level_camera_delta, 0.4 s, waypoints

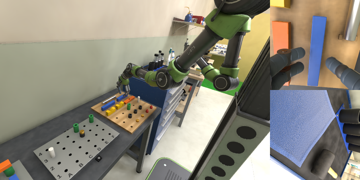R 384 345 1098, -33 67 67, -29 -74 60, 126, tips 0 -75 146, 12 74 147, -12 74 147. L -40 521 904, 0 100 0, -83 0 56, 29, tips 0 24 146, 12 -22 147, -12 -23 146. Base. Camera 1439, 5 47 88, 99 -11 0

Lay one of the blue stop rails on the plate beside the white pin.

R500500500t500500500i500500500m500500500 L499526500500500500499t500500500i500499500m500500500 B500500500
